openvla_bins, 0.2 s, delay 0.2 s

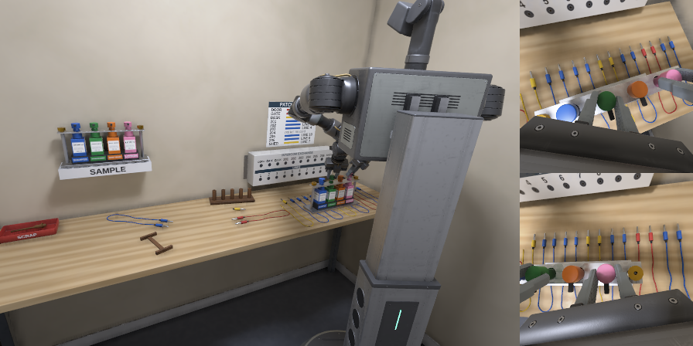R 509 3 1573, -36 67 65, 79 -16 60, 30. L 391 17 1514, -3 65 76, 100 7 -2, 30. Base. Camera 1477, 5 -94 -33

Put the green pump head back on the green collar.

128 129 129 128 128 128 1 128 129 129 128 128 128 0 128 128 128
